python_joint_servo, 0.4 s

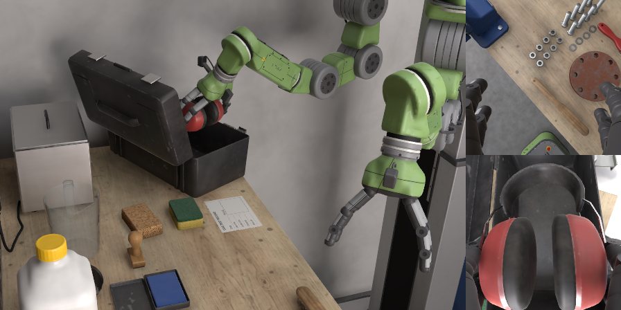R joints -19 -8 77 55 90 145 -79, 554 -170 185, 29 -43 -86, -90 -43 -8, 121, tips 19 -69 147, 18 67 147, -18 65 147, -18 -67 146. L joints 45 20 76 32 131 133 -138, 491 612 273, 26 27 -93, 73 -69 1, 126, tips 18 74 147, 18 -74 147, -18 -74 147, -18 74 147. Torso joints 769. Camera 991 1283 846, -31 -83 -46, -94 33 3
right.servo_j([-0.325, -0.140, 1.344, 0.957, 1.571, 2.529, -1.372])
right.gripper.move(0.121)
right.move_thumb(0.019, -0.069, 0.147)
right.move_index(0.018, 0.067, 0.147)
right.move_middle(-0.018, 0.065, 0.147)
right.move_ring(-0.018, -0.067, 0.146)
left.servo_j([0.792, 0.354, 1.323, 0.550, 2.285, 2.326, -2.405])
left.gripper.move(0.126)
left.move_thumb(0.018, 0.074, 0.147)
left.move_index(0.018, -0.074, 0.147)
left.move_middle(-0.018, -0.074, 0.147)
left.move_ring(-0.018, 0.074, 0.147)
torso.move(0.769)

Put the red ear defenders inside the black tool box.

right.servo_j([-0.306, -0.128, 1.327, 0.966, 1.592, 2.504, -1.372])
right.gripper.move(0.106)
right.move_thumb(0.018, -0.044, 0.152)
right.move_index(0.019, 0.027, 0.150)
right.move_middle(-0.017, 0.025, 0.149)
right.move_ring(-0.017, -0.024, 0.148)
